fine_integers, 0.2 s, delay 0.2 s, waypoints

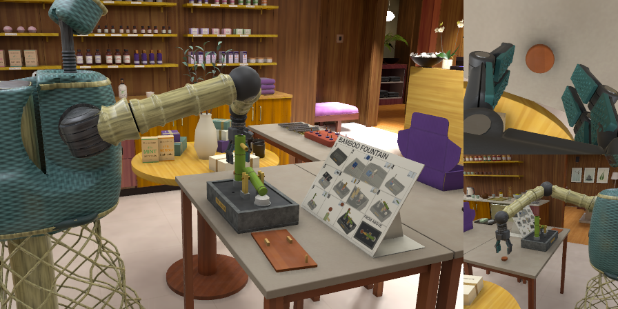R 742 163 79, -1 0 -100, -100 -8 1, 70. Base. Camera -35 -1578 606, 38 89 -26, 92 -39 0
74208,16256,7909,22968,-21299,-54,6983,0,0,0

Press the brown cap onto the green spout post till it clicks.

74298,16093,6733,22905,-21376,-29,6984,1,1,-8
